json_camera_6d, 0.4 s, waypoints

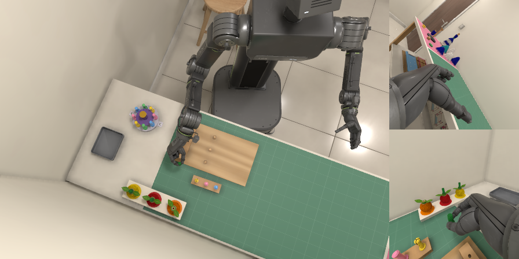R -63 138 1274, 23 81 53, -95 31 -5, 1, tips 12 29 104, 14 49 105, 6 37 55, -8 34 49, -17 34 45. L 649 40 1318, -67 70 -25, -74 -67 8, 81, tips 13 10 103, 18 -89 104, 3 -89 105, -11 -90 102, -24 -88 86. Base. Camera 1384, -2 -21 -98
{"right": {"position": [-0.063, 0.138, 1.274], "rotation": [0.205, 0.494, -0.845, -0.951, 0.306, -0.051], "gripper": 0.001, "thumb": [0.012, 0.029, 0.104], "index": [0.014, 0.049, 0.105], "middle": [0.006, 0.037, 0.055], "ring": [-0.008, 0.034, 0.049], "little": [-0.017, 0.034, 0.045]}, "left": {"position": [0.649, 0.040, 1.318], "rotation": [0.110, -0.237, -0.965, -0.738, -0.670, 0.081], "gripper": 0.081, "thumb": [0.013, 0.010, 0.103], "index": [0.018, -0.089, 0.104], "middle": [0.003, -0.089, 0.105], "ring": [-0.011, -0.090, 0.102], "little": [-0.024, -0.088, 0.086]}, "base": [0.000, 0.000, 0.000]}

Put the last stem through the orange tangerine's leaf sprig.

{"right": {"position": [-0.080, 0.255, 1.239], "rotation": [-0.019, 0.530, -0.848, -1.000, -0.007, 0.018], "gripper": 0.000, "thumb": [0.013, 0.036, 0.102], "index": [0.015, 0.044, 0.103], "middle": [0.006, 0.037, 0.054], "ring": [-0.009, 0.035, 0.048], "little": [-0.017, 0.035, 0.044]}, "left": {"position": [0.650, 0.040, 1.318], "rotation": [0.111, -0.237, -0.965, -0.738, -0.670, 0.080], "gripper": 0.081, "thumb": [0.013, 0.010, 0.103], "index": [0.018, -0.089, 0.104], "middle": [0.003, -0.089, 0.105], "ring": [-0.011, -0.090, 0.102], "little": [-0.024, -0.088, 0.086]}, "base": [0.000, 0.000, 0.000]}
